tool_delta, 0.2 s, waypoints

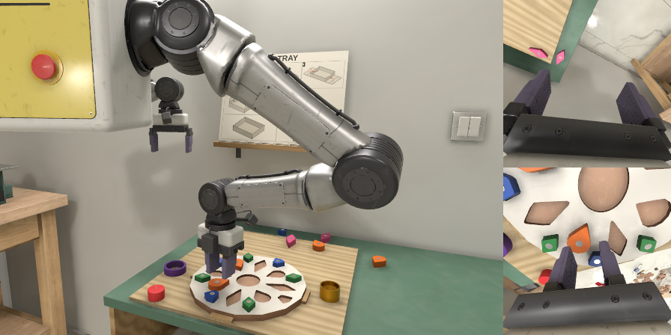R -67 366 714, 0 100 0, 84 0 -54, 35. L -243 124 1011, 0 100 0, -100 0 6, 94. Base. Camera 1290, 0 18 98, 100 -1 0

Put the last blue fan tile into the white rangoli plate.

R545493493500500519505 L500500500 B500500500
